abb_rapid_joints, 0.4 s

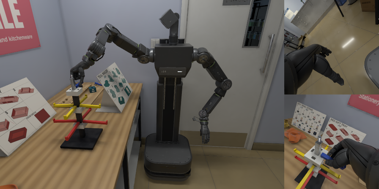R joints -32 134 17 83 -93 62 -63, 584 -505 1104, 38 4 -92, 7 -100 -1, 10, tips 14 26 105, 18 49 106, 4 48 105, -8 34 55, -18 33 50. L joints -14 46 -67 82 -59 -39 123, 171 268 491, 0 0 -100, -100 0 0, 81, tips 13 10 103, 18 -89 104, 3 -90 105, -11 -90 102, -24 -88 86. Torso joints 692. Base. Camera 1354 -103 1386, -91 -9 -39, -9 100 -2
T_ROB_R: MoveAbsJ [-32.3,133.8,16.9,82.9,-93.1,62.2,-63.4], vmax, fine, tool0;
T_ROB_R: g_MoveTo 10.1;
T_ROB_R: Set_thumb [13.9,25.7,104.7];
T_ROB_R: Set_index [18.1,48.8,105.8];
T_ROB_R: Set_middle [4.0,48.1,105.5];
T_ROB_R: Set_ring [-8.5,33.5,55.0];
T_ROB_R: Set_little [-18.2,32.6,49.6];
T_ROB_L: MoveAbsJ [-14.2,46.1,-67.1,82.0,-58.6,-39.3,123.1], vmax, fine, tool0;
T_ROB_L: g_MoveTo 80.6;
T_ROB_L: Set_thumb [12.6,10.4,103.3];
T_ROB_L: Set_index [17.7,-89.0,104.3];
T_ROB_L: Set_middle [3.4,-89.5,105.3];
T_ROB_L: Set_ring [-10.6,-90.1,102.1];
T_ROB_L: Set_little [-23.7,-87.9,85.7];
Set_torso [692.1];
Set_base [0.0,0.0,0.0];

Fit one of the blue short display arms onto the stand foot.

T_ROB_R: MoveAbsJ [-30.6,133.6,16.7,83.1,-92.6,63.2,-64.5], vmax, fine, tool0;
T_ROB_R: g_MoveTo 20.6;
T_ROB_R: Set_thumb [13.7,20.1,104.6];
T_ROB_R: Set_index [18.0,56.9,105.8];
T_ROB_R: Set_middle [4.0,56.2,105.4];
T_ROB_R: Set_ring [-8.3,33.7,55.7];
T_ROB_R: Set_little [-18.0,32.7,49.6];
T_ROB_L: Set_thumb [12.6,10.3,103.3];
Set_base [0.1,0.0,0.0];
